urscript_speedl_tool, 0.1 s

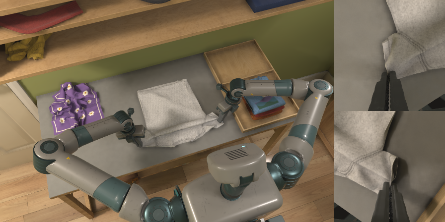R 273 1367 714, -17 98 -12, 76 21 62, 3. L -148 1367 578, 20 98 0, 98 -20 -1, 4. Base. Camera 2191, -1 87 49, 100 1 0

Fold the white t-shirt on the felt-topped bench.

speedl(in_tool([-0.001, 0.000, 0.000, -0.01, 0.07, -0.01]), a=5) # right
rq_move(228) # right
speedl(in_tool([0.000, 0.000, 0.000, 0.00, 0.00, 0.00]), a=5) # left
rq_move(244) # left
set_base([0.000, 0.000, 0.00])
